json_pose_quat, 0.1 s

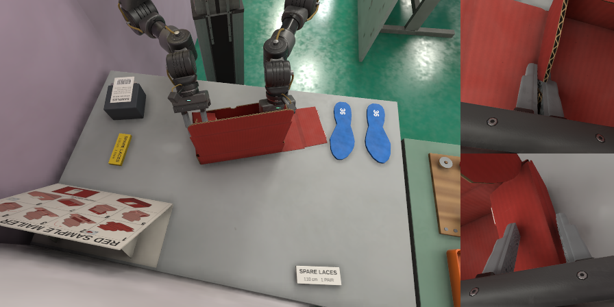R 455 -137 87, 67 4 -74, -12 -98 -16, 44. L 468 130 19, 44 0 -90, 1 -100 1, 3. Base. Camera 866 -51 798, -40 1 -92, 15 99 -6
{"right": {"position": [0.455, -0.137, 0.087], "rotation": [0.055, -0.930, 0.087, -0.354], "gripper": 0.044}, "left": {"position": [0.468, 0.130, 0.019], "rotation": [0.003, 0.974, 0.004, 0.225], "gripper": 0.003}, "base": [0.000, 0.000, 0.000]}

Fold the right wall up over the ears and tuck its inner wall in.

{"right": {"position": [0.453, -0.137, 0.070], "rotation": [0.003, -0.943, 0.009, -0.332], "gripper": 0.026}, "left": {"position": [0.468, 0.129, 0.008], "rotation": [-0.002, 0.974, 0.010, 0.226], "gripper": 0.000}}
